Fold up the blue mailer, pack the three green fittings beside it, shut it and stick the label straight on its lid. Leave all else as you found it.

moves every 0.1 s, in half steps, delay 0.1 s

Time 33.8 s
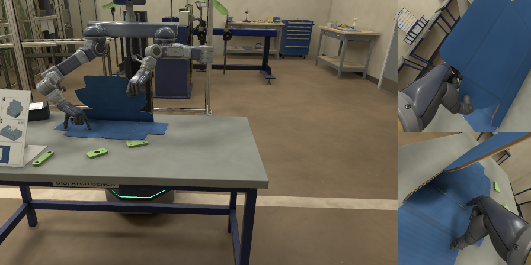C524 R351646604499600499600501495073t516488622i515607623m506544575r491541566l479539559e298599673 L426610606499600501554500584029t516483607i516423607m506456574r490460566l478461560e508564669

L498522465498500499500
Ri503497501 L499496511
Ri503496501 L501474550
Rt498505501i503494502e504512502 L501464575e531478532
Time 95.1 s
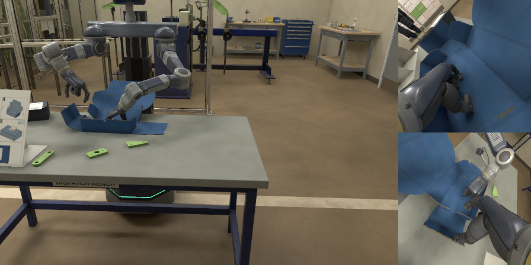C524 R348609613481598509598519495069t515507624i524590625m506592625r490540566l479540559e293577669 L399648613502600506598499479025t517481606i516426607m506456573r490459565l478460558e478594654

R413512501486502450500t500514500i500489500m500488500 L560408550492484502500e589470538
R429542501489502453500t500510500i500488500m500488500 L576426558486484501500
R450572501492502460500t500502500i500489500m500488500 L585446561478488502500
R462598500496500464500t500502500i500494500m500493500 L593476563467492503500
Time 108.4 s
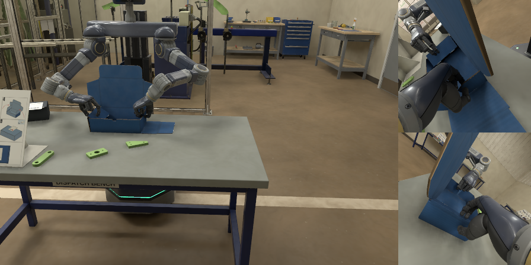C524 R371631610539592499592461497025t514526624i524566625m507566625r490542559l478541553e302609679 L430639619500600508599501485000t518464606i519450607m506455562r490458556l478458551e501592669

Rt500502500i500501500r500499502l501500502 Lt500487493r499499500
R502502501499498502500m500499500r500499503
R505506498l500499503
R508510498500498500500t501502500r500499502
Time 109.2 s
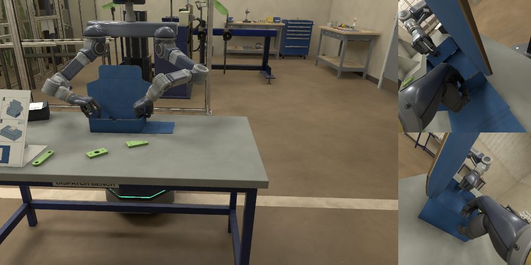C524 R372633609539592499592461499026t515526625i524567625m506566625r490540563l478539557e303609678 L430639619500600508599501485000t518464606i519449607m506455562r489457556l478458551e501592669

Rt500501499m500500499
hold
hold
Rt499502500i500499500m500498500
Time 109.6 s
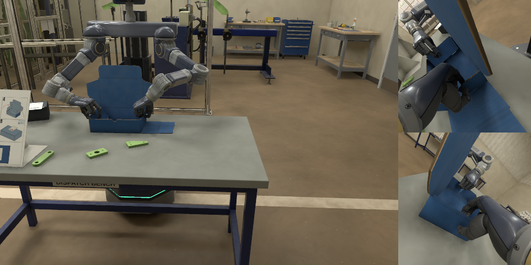C524 R372635609539592499592461499027t515525624i524567625m506567624r490541564l479539558e304609678 L430639619500600508599501485000t518464606i519449607m506455562r489457556l478458551e501592669

R499502502t500510498i499495499m500494499r500500499
R497504501t500513497i499494498m500493498r500500498l500501498
R497504501t500513497i499494499r500500497
R497502501t500512497i499495499m499493498l500500498
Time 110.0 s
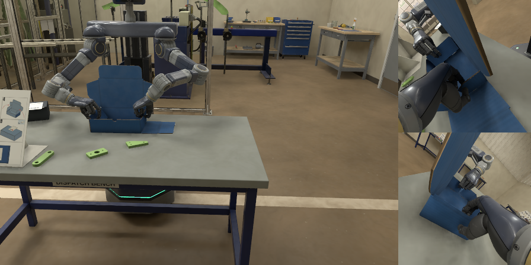C524 R372635609539592499592461499019t515530623i523564625m507564624r490541563l479540557e304610678 L430640619500600508599501485000t518464606i519449607m506455562r489457556l478458551e501592669

R496500503t501512497i499494499m499493498r500501498l500500498
Rt501512497i499493498m499491497r500501498
R497500501t501513496i499492497m500490496
R495500502t501514496i499491498m500489496l501501499
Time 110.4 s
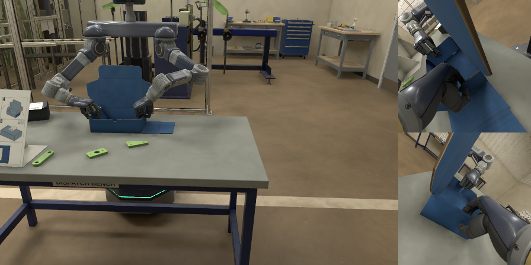C524 R371635609539592499592461499017t514532623i523564625m506564625r490541560l478540555e304610678 L430640619500600508599501485000t518464606i519449607m506455562r489457556l478458551e501592669

Rt501515495i499491497r500500499
Rt501516495i499490497m499488495l500501499
R497498501
Rt501518494i499489497m499487495r500501498l500500499
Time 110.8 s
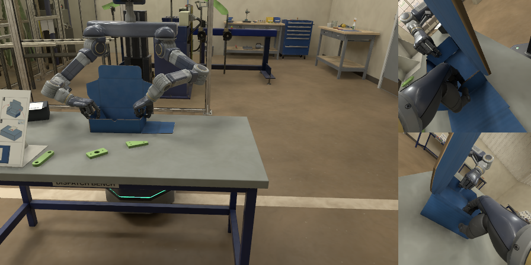C524 R371636609539592499592461499015t515533623i523563625m506563625r490541559l478541554e303610678 L430639619500600508599501485000t518464606i519449607m506455562r489457556l478458551e501592669

L501500503
Rt501520493i499488496m499486494
Rt501521492i498488496m499485493l500500499
Rt502522492i498487496r500500499l500501499
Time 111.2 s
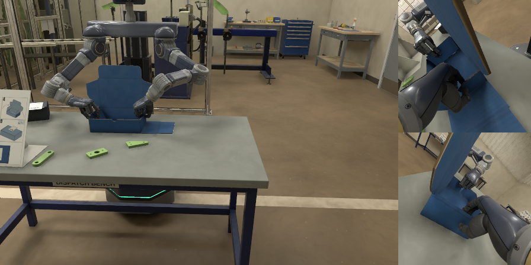C524 R371635609539592499592461499014t515533623i524562625m506562625r490542558l478541553e303610678 L430639619500600508599501485000t518464606i519449607m506455562r489457556l478458551e501592669

R497500501
R497506501t501518494i499490497m500489495r500501499
R496514503t500514495i499491496m500490495r500501499l500500499
R496522503t500512497i499492497m500491496
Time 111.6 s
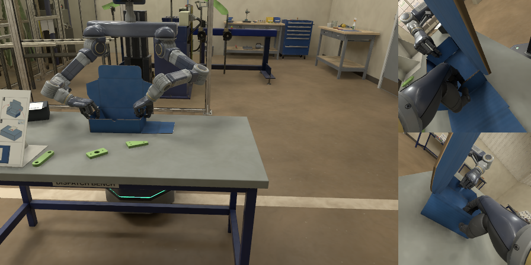C524 R371636609539592499592461499013t514534623i524563625m506563625r490543557l478542552e303610678 L430639619500600508599501485000t518464606i519449607m506455562r489457556l478458551e501592669

R499530502t500509497m499491496
R501532503t500506499i499492498e503504499
R501538503503498504500t502508498i499493499m499493498
R501540503504498509500i499494498
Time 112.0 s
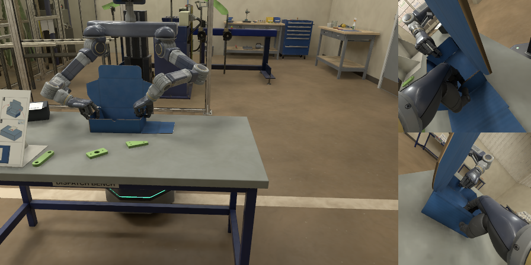C524 R370637609540592498592460499012t515536622i524563625m506563625r490544557l478542551e303610679 L430639619500600508599501486000t518463606i519449608m506455562r489457556l478458551e501592669

R502540501504500514500t501507498i499494498
R504542502505500516500t501506499m500494498
R504542502507502517500t501505499r500499499
R505542503509502518500i499496499
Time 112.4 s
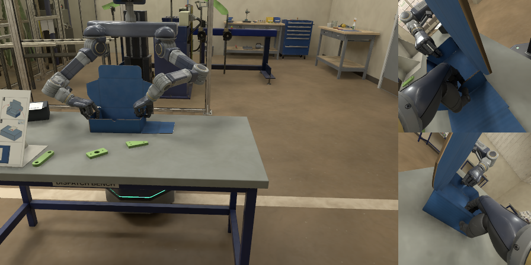C524 R370637609533594496594467500008t515538622i524561624m506561624r490544557l478542551e303608678 L430639619500600508599501486000t518463606i519449608m506455562r489457556l478458551e501592669

R505542503509500518500
R505538503509500516500
R504536502509500516500
R504536502508500515500
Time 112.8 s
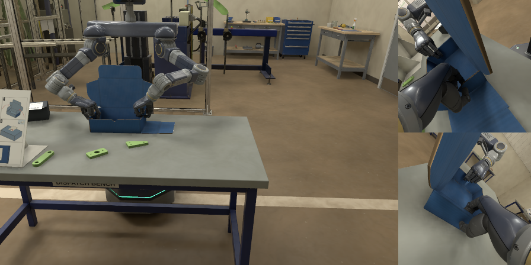C524 R370638609522597496598478500006t516537622i523559624m506559624r490544556l478542551e302606676 L430639619500600508599501486000t518463606i519449608m506455562r489457556l478458551e501592669

R504534502508502515500
R504534505509502516500
R503534504509500516500t500506498i500497499m500497499
R503534504
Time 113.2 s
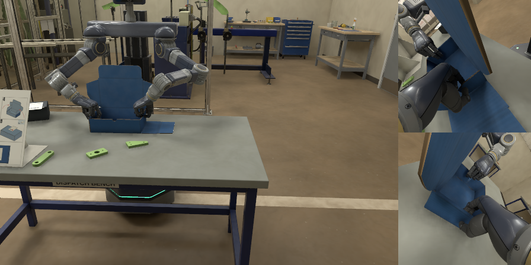C524 R370638609513599496599487499006t516537622i523559624m506559624r490543554l478542551e302604674 L430639619500600508599501486000t518463606i519449608m506455562r489457556l478458551e501592669

R503534504508500506500i500498500
hold
hold
Re500496496
